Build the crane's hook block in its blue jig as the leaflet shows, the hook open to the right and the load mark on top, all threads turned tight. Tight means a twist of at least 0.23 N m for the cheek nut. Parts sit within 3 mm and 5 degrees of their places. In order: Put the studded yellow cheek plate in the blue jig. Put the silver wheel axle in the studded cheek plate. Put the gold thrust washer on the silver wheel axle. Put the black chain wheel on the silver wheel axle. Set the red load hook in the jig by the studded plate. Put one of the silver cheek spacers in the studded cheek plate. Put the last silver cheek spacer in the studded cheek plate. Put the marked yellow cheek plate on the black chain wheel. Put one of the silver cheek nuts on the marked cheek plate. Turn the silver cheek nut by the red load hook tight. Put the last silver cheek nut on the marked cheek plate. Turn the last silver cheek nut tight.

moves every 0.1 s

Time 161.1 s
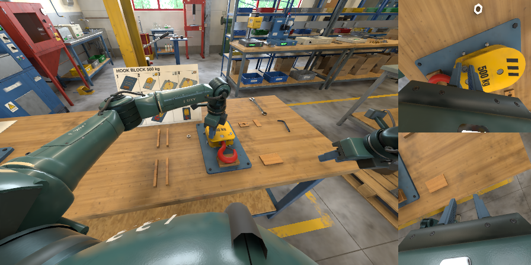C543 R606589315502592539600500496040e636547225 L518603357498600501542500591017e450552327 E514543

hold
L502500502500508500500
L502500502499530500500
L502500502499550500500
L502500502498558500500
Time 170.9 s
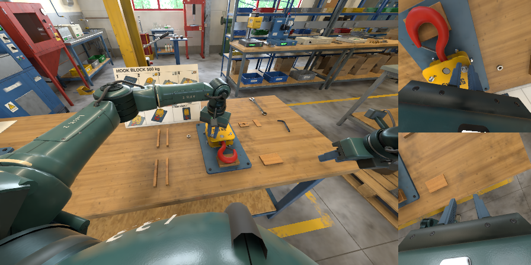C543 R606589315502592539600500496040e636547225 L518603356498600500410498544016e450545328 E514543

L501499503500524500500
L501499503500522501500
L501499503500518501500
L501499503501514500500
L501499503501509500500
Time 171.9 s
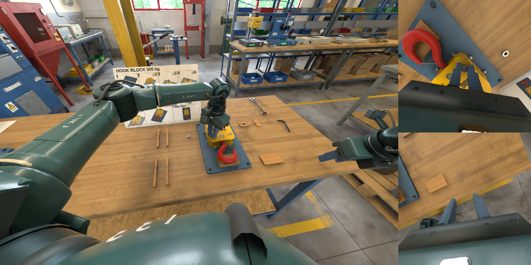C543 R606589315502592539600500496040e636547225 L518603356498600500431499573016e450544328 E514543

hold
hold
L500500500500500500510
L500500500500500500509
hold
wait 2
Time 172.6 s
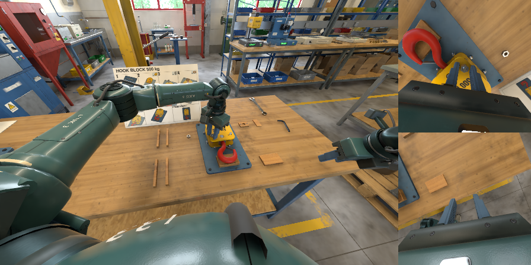C543 R606589315501592539600500496040e636547225 L518603356498600500431499573025e450544328 E514543

L500500502502488500500
L501499503503471500500
L501499502502460500500
L501499500501459499500
L500492500501472499500
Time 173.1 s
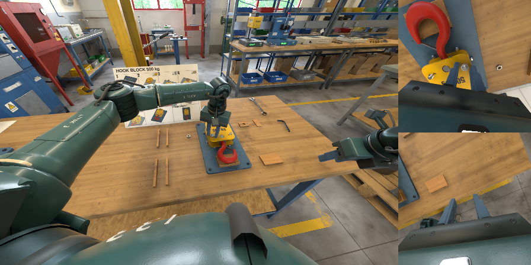C543 R606589315501592539600500496040e636547225 L518603357498600501405498530025e450545328 E514543

L500483500501487500500
L500482500500491500500
L499488500500487500500
L498492501501479499500
L497492501501473499500
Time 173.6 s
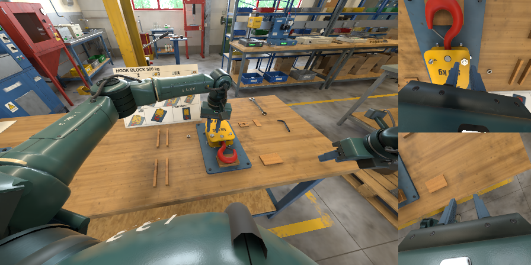C543 R606589315501592539600500496040e636547225 L518596357498600501400498501025e449541328 E514543

L494492503501469499500
L492493504501467499535
L491495505500466499500
L490496505500465500500
L490496506501465500500
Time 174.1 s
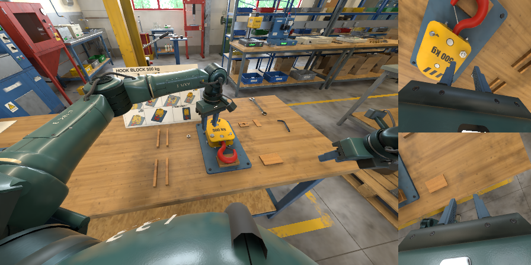C543 R606589315501592539600500496040e636547225 L514593359499600500417499444045e446540328 E514543

L489497506501465499500
L488498506501465499500
L487499507501465500500
L486499508501465500500
L484499509501465499500
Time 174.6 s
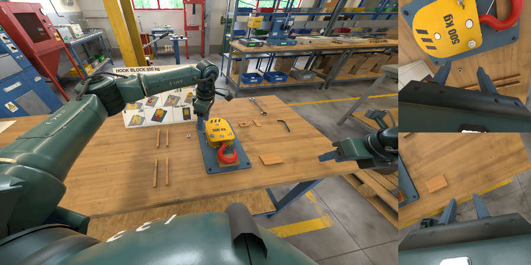C543 R606589315501592539600500496040e636547225 L507591363499600501469500405060e442540328 E514543

L484500509501465499500
L485502508501465500500
L485503508501465500500
L486504507501465499500
L487506507501466499500
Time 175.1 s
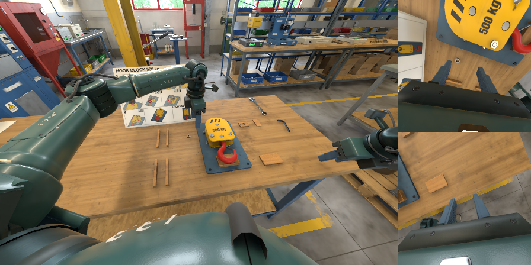C543 R606589315501592539600500496040e636547225 L499592367500600501533501406060e436541327 E514543

L489507506501467500500
L491508506501469500500
L492509505501473499500
L490521505501483499500
L488535507500494500500
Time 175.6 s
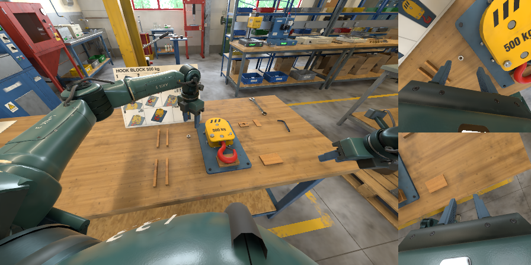C543 R606589315501592539600500496040e636547225 L494598370500600501574501433060e433544326 E514543

L490535506
L495524503
L499513500
L500507500
L500504500
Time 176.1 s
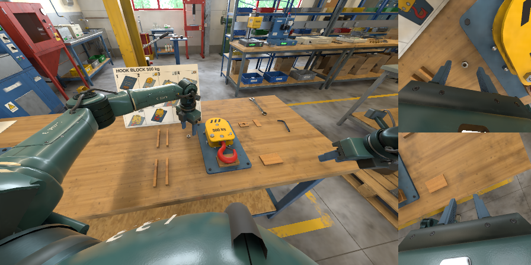C543 R606589315502592539600500496040e636547225 L491610372500600501575501434060e432550325 E514543

L500502500
hold
L500500500
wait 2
L499505498500503500476
L498511495499506500500
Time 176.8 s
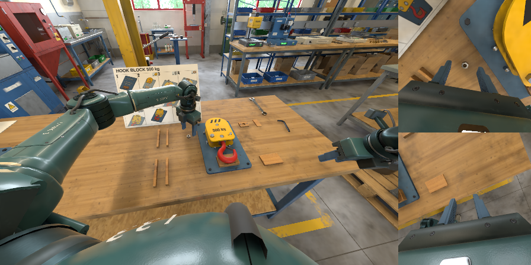C543 R606589315501592539600500496040e636547225 L491611372500600501574501432058e432550325 E514543

L498514495499506500500
L499514497
L500512499500502500500
L500509500
L500505500500500500500
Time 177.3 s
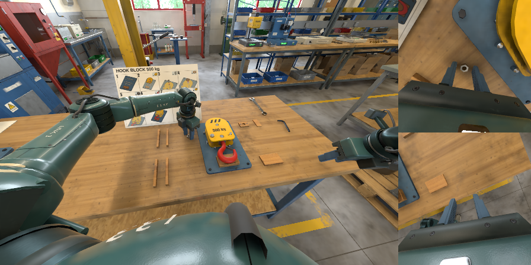C543 R606589315501592539600500496040e636547225 L491618370500600500569500428036e432553325 E514543

hold
hold
L500501500500500500476
hold
hold
hold
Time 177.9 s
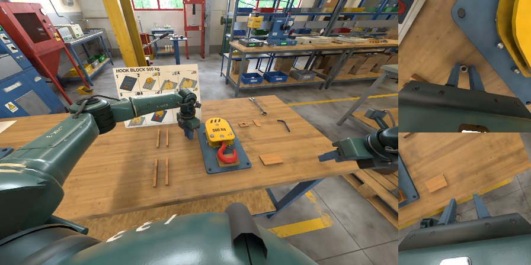C543 R606589315501592539600500496040e636547225 L491618370500600500569500428017e432553325 E514543

hold
hold
hold
hold
L500494500500498500500
L500487500500496500500
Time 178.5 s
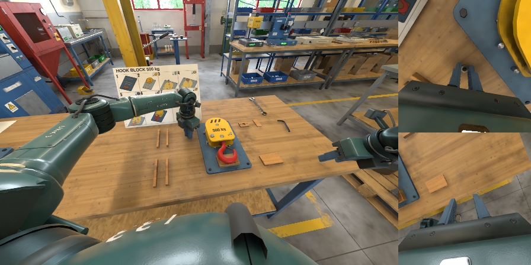C543 R606589315501592539600500496040e636547225 L490617370500600500571500429016e432553325 E514543

L501481500500490500500
L502479500500483500500
L503477500500477500500e501488502
L505475499501473500500e501485502
L508474498501469500500e505487503
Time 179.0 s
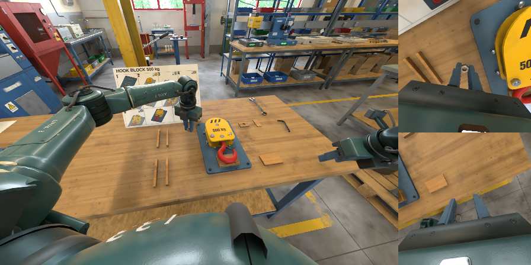C543 R606589315502592539600500496040e636547225 L492605370500600501592500461016e431547326 E514543

L511475498501467500500
L516477497501466500500
L521478496501465501500
L528483494501465500500
L534488493501466500500
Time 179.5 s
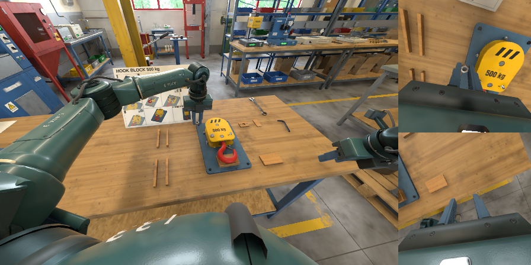C543 R606589315502592539600500496040e636547225 L503594368499600501597500524016e439543327 E514543

L539495492501466500500
L542499492501465500500
L542500491501465500500
L542500491501466499500
L539501492502466499500
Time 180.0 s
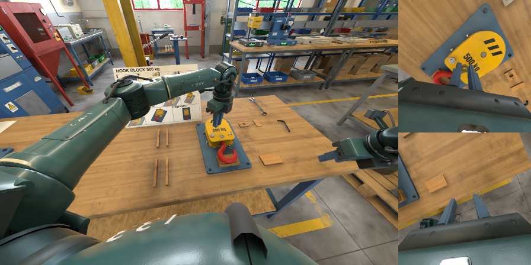C543 R606589315502592539600500496040e636547225 L525593363499600500564501577016e458542327 E514543

L535502493502466500500
L529503494501467500500
L524504495501471500500
L518506496501476499500
L512507497501481500500
